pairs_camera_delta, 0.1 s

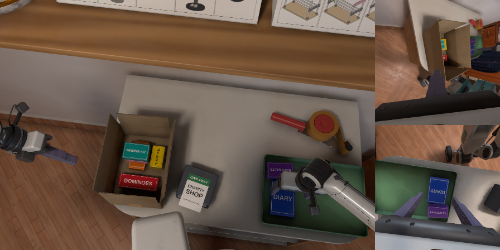R 336 222 1134, 0 38 93, -99 -13 5, 97. L -343 104 1026, 57 37 73, 82 -14 -56, 0. Base. Camera 1239, 1 -38 -92

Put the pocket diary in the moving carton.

R: position x=+0 y=+8 z=+17 rotation rx=-0.1 ry=+0.0 rz=+0.0 | L: position x=+0 y=+0 z=-1 rotation rx=+0.0 ry=+0.1 rz=+0.0 | base forward=+0 left=+0 turn_left=+0.0
